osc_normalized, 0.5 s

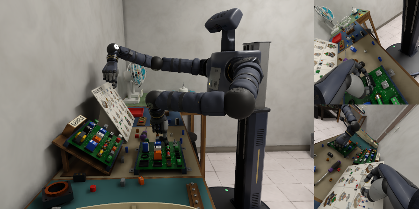R 646 -102 262, 0 0 -100, 18 98 0, 8, tips 15 31 124, 15 63 126, 7 44 74, -10 40 66, -21 39 59. L 428 192 46, -11 10 -99, 17 98 8, 17, tips 15 -24 125, 16 -67 125, 7 -44 64, -10 -42 57, -22 -41 52. Base. Camera 594 1064 401, -15 -97 -21, -99 16 -3

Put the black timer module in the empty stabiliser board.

[0.000, 0.000, 0.000, 0.000, 0.000, 0.000, 0.84, 0.000, 0.000, 0.000, 0.000, 0.000, 0.000, 0.000, 0.000, 0.000, 0.000, 0.000, 0.000, 0.000, 0.000, 0.000, -0.020, 0.021, -0.003, -0.139, -0.165, 0.000, 0.97, 0.000, 0.000, 0.000, 0.000, 0.000, 0.000, 0.000, 0.000, 0.000, 0.000, 0.000, 0.000, 0.000, 0.000, 0.000, 0.000, 0.000, 0.000]
